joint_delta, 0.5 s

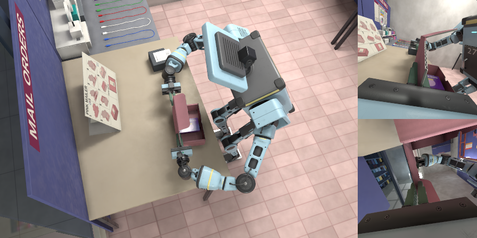R joints 62 45 -46 112 130 -35 107, 470 -51 168, 13 99 1, -99 13 0, 5. L joints 86 53 -71 89 -14 63 -100, 500 148 161, -12 -99 1, -99 12 0, 3. Torso joints 378. Base. Camera 712 719 1682, -14 -40 -91, -96 29 3

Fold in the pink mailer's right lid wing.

R501500498502496508503495 L500499500504499495501513 B500500500
